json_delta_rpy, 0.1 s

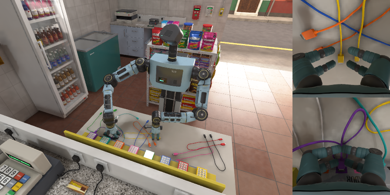R 482 -321 18, 1 0 -100, -2 100 0, 0, tips 19 -4 106, 19 5 106, -19 13 107, -19 -13 107. L 358 -12 18, 0 0 -100, -95 -32 0, 25, tips 19 21 109, 19 -20 109, -19 -20 109, -19 20 109. Base. Camera 1124 197 1013, -75 -28 -61, -35 94 0

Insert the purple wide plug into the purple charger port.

{"right": {"position": {"x": 2.7, "y": -0.2, "z": 0.0}}}
